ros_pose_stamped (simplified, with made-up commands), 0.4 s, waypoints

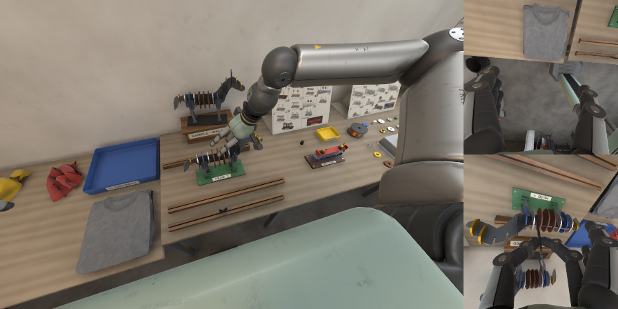R 499 -138 306, 26 22 -94, -32 94 13, 0, tips 0 -10 144, 23 78 145, 0 6 145, -23 80 144. L 340 446 460, 0 0 -100, 0 -100 0, 126, tips 0 76 145, 23 -74 147, 0 -74 147, -23 -74 147. Base. Head -16 53. Camera 125 -20 753, 57 -17 -80, -28 -96 0
right_pose: {position: {x: 0.4986, y: -0.1381, z: 0.3064}, orientation: {x: -0.148, y: 0.973, z: 0.092, w: 0.150}}
right_gripper: {position: 0.0000}
right_thumb: {thumb_x: 0.0000, thumb_y: -0.0098, thumb_z: 0.1437}
right_index: {index_x: 0.0230, index_y: 0.0777, index_z: 0.1448}
right_middle: {middle_x: 0.0000, middle_y: 0.0062, middle_z: 0.1454}
right_ring: {ring_x: -0.0230, ring_y: 0.0799, ring_z: 0.1445}
left_pose: {position: {x: 0.3397, y: 0.4456, z: 0.4604}, orientation: {x: 1.000, y: 0.000, z: -0.001, w: 0.001}}
left_gripper: {position: 0.1261}
left_thumb: {thumb_x: 0.0000, thumb_y: 0.0757, thumb_z: 0.1449}
left_index: {index_x: 0.0230, index_y: -0.0741, index_z: 0.1465}
left_middle: {middle_x: 0.0000, middle_y: -0.0741, middle_z: 0.1465}
left_ring: {ring_x: -0.0230, ring_y: -0.0741, ring_z: 0.1465}
base: {forward: 0.0000, left: 0.0000, turn_left: 0.000}
head: {pan: -0.281, tilt: 0.931}

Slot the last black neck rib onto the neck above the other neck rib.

right_pose: {position: {x: 0.5413, y: -0.2009, z: 0.3354}, orientation: {x: -0.006, y: 0.984, z: 0.068, w: 0.165}}
right_thumb: {thumb_x: 0.0000, thumb_y: 0.0029, thumb_z: 0.1376}
right_index: {index_x: 0.0230, index_y: 0.0781, index_z: 0.1446}
right_middle: {middle_x: 0.0000, middle_y: -0.0124, middle_z: 0.1351}
right_ring: {ring_x: -0.0230, ring_y: 0.0804, ring_z: 0.1443}
left_pose: {position: {x: 0.3399, y: 0.4454, z: 0.4602}, orientation: {x: 1.000, y: 0.000, z: -0.002, w: 0.001}}
base: {forward: -0.0001, left: 0.0000, turn_left: 0.000}
head: {pan: -0.279, tilt: 0.930}
